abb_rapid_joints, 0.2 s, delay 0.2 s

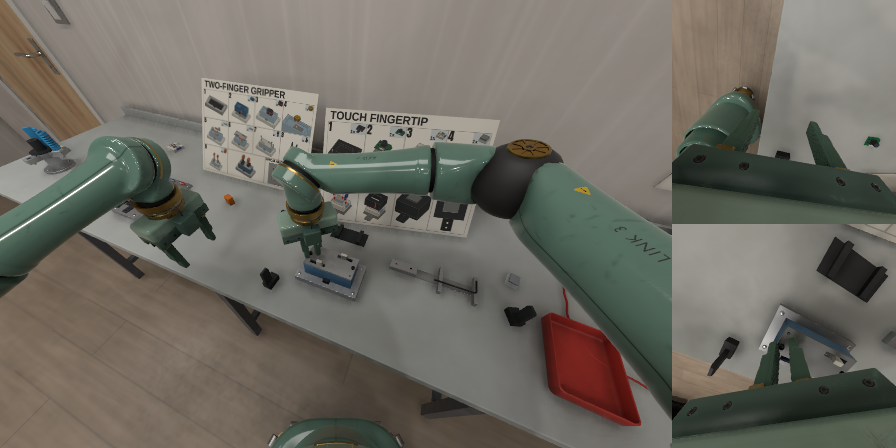R joints 98 1 -100 80 -119 96 32, 477 55 71, -1 -1 -100, 32 -95 0, 15. L joints 62 55 -48 112 123 -134 -16, 463 300 102, 0 0 -100, 92 -38 0, 66. Torso joints 270. Base. Head 0 48. Camera 173 0 503, 67 0 -75, 0 -100 0
T_ROB_R: MoveAbsJ [98.1,0.8,-99.9,79.8,-119.4,96.1,31.7], vmax, fine, tool0;
T_ROB_R: g_MoveTo 14.6;
T_ROB_L: MoveAbsJ [61.8,55.0,-47.8,112.2,122.8,-134.0,-16.0], vmax, fine, tool0;
T_ROB_L: g_MoveTo 66.5;
Set_torso [269.9];
Set_base [0.0,0.0,0.0];
Set_head [-0.1,48.2];

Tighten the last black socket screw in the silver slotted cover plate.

T_ROB_R: MoveAbsJ [102.0,-0.3,-105.2,79.4,-111.7,90.3,-22.9], vmax, fine, tool0;
T_ROB_R: g_MoveTo 14.2;
T_ROB_L: MoveAbsJ [61.5,55.0,-47.6,111.9,122.7,-133.8,-16.4], vmax, fine, tool0;
Set_base [0.0,-0.2,-0.1];
Set_head [0.0,48.2];
